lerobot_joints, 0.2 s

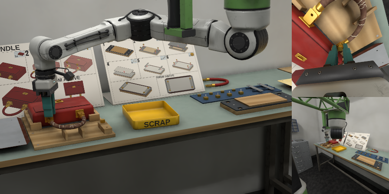R joints -25 97 -103 69 101 -80 41, 736 519 64, 0 0 -100, -79 62 0, 20. Torso joints 294. Base. Camera -758 1048 563, 82 -50 -28, -53 -85 -4
{"j1.pos": -25.2, "j2.pos": 96.8, "j3.pos": -103.2, "j4.pos": 69.2, "j5.pos": 101.0, "j6.pos": -80.3, "j7.pos": 40.9, "grip.pos": 22, "t1.pos": 293.7, "forward.pos": 0.0, "left.pos": 0.0, "turn_left.pos": 0.0}

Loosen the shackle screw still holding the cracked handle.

{"j1.pos": -25.6, "j2.pos": 98.1, "j3.pos": -105.2, "j4.pos": 69.0, "j5.pos": 103.1, "j6.pos": -79.1, "j7.pos": 69.5, "grip.pos": 22, "t1.pos": 293.3, "forward.pos": 0.1, "left.pos": -0.1, "turn_left.pos": 0.0}
